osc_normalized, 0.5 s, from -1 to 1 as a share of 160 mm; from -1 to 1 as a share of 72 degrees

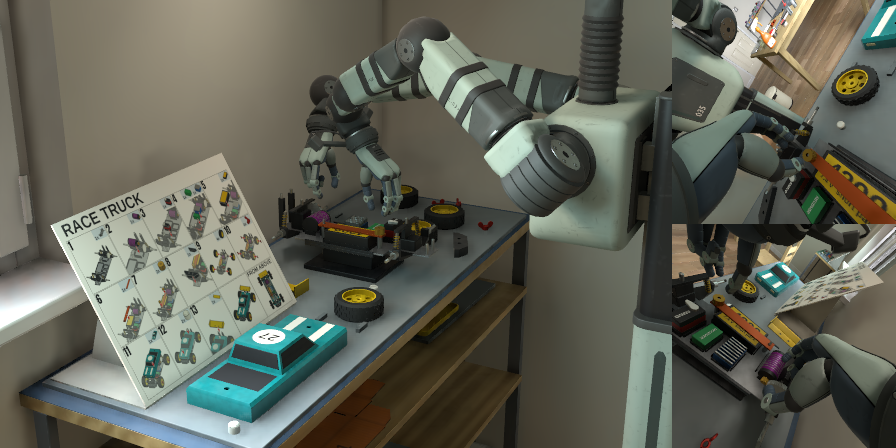R 583 -13 143, -21 -7 -98, 4 100 -8, 26, tips 14 14 98, 14 68 101, 4 37 75, -8 34 55. L 433 53 150, 0 -1 -100, 97 -24 1, 24, tips 13 -21 104, 20 -57 106, 5 -57 106, -9 -34 55. Base. Camera -366 1640 772, 46 -82 -35, -87 -49 -1

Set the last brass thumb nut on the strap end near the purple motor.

[0.000, 0.000, 0.000, 0.000, 0.000, 0.000, -1.00, -0.003, -0.091, 0.005, 0.031, 0.071, -0.002, 0.006, 0.271, 0.098, 0.000, 0.000, 0.000, 0.000, 0.000, 0.000, 0.000, 0.000, 0.000, 0.41, 0.000, 0.000, 0.000, 0.000, 0.000, 0.000, 0.000, 0.000, 0.000, 0.000, 0.000, 0.000, 0.000, 0.000, 0.000]
